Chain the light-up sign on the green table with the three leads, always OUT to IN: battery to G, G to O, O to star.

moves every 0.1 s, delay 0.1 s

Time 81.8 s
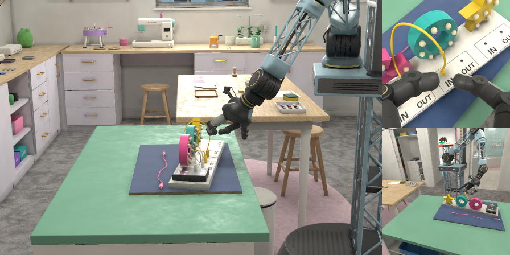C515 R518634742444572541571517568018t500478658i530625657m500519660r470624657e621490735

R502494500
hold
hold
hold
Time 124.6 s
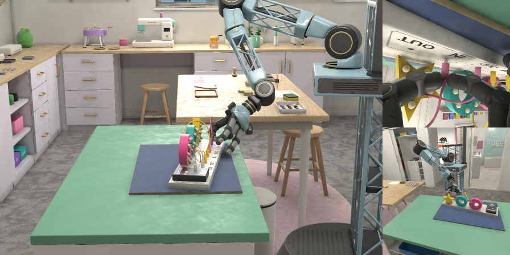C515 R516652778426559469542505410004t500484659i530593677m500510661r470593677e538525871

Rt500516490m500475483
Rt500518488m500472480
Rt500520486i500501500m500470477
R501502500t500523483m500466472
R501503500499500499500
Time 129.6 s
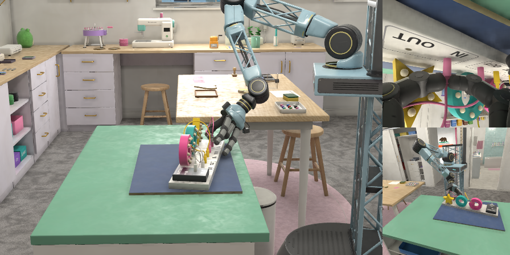C515 R513652777430564467542500409000t500488657i530596676m500511659r470600674e540521873

Ri500498500r500496502
R502505501t500516490i500504498m500473482r500501499
R501501500t500505496i500516491m500489493r500514492
R500500500t500494501i500521487m500504500r500523485
Rt500491501m500509501r500522484
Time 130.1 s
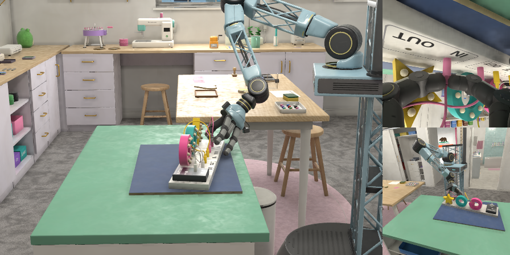C515 R513652777431564467542499409001t500487657i530605671m500511659r470607671e540521873

R503499502t500491501i500514490m500510501
R508498504m500507501
R513494507502500501500t500498500i500507495m500502500r500503498e502495502
R515489510504501500500i500504497m500499500e505487499
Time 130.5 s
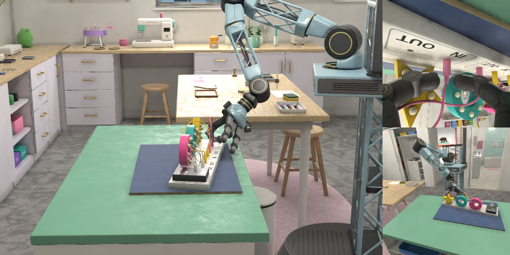C515 R516652779431565468542500409019t500478658i530623658m500520660r470625657e541520873

R513480512507501499500
R511472514510501499500e516453486
R507466514513501499500e522446482
R503466513513502498500e526443478
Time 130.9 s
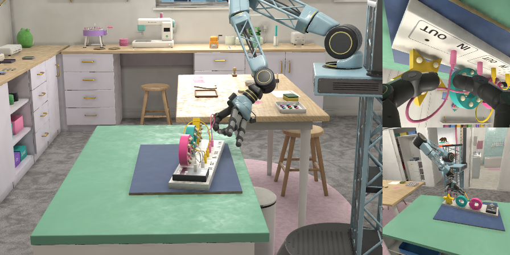C515 R520641784431568477541511410017t500479658i530625657m500519660r470625657e547504870

R500467512513502498500e530440471
R500466510513502497500e534440470
R501466511512502496500
R502466511510502496500
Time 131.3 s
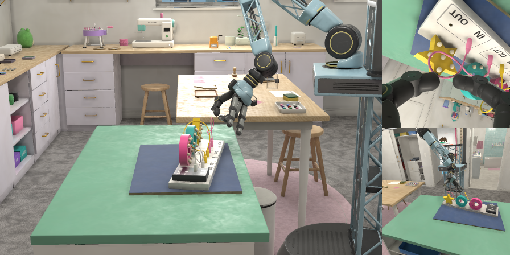C515 R521630789433573489540523411017t500479658i530625657m500519660r470625657e556487862

R503466510508501495500
R504467509504501494500e551453486
R505467509501502493500e554457491
R506470508499502493500e554462492
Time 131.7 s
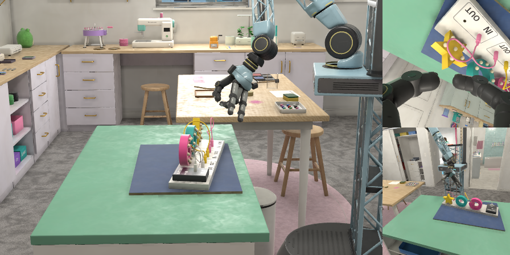C515 R522617793437578496541528413017t500479658i530625657m500519660r470625657e575466854

R507472506497501492500e556465490
R506480503496501494500
R503489502
hold
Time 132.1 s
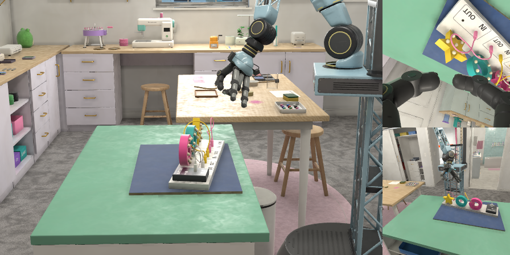C515 R525607795444583494541521411017t500479658i530625657m500519660r470625657e595452851

R499501500
hold
hold
hold
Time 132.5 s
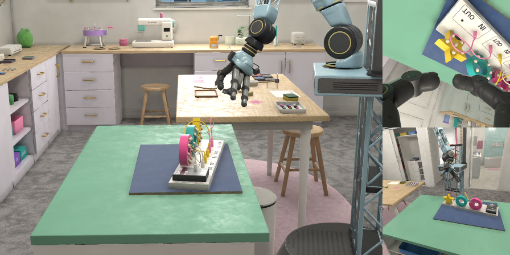C515 R525607795444583494541521411017t500479658i530625657m500519660r470625657e596452851

hold
R500500501
hold
hold
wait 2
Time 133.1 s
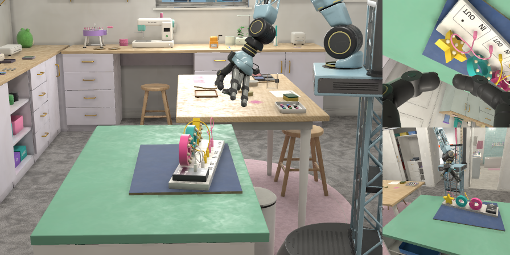C515 R525607795444583494541521411017t500479658i530625657m500519660r470625657e596452851

hold
hold
hold
hold
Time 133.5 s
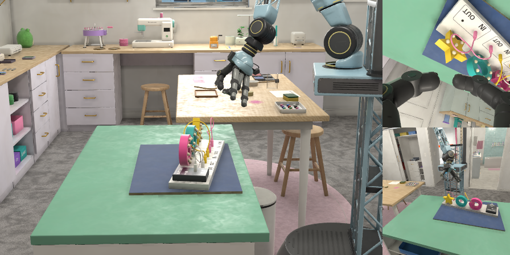C515 R525607795444583494541521411017t500479658i530625657m500519660r470625657e596452851

hold
hold
hold
hold
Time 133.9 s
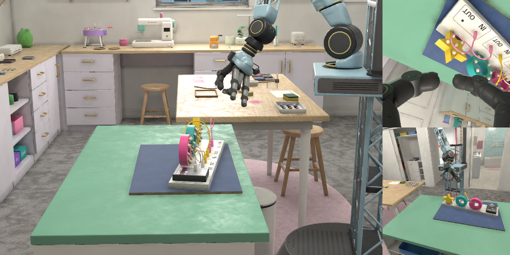C515 R525607795444583494541521411017t500479658i530625657m500519660r470625657e596452851

done
